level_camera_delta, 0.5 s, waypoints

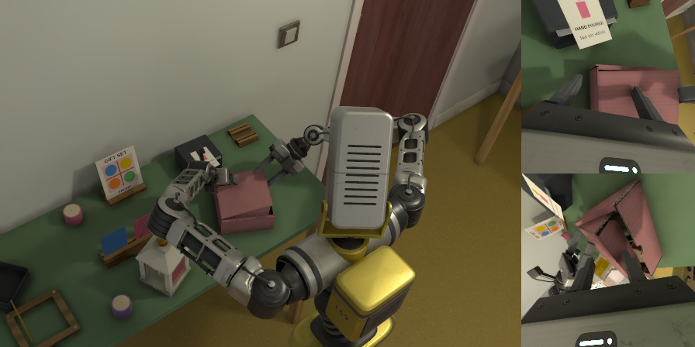R 115 1471 1222, -71 63 -31, 70 68 -22, 50. L -20 1505 1216, 27 83 49, 96 -28 -5, 89. Base. Camera 1592, 6 76 64, 100 -7 0

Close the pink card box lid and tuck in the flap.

R505499501500500501499 L501503501500500501501
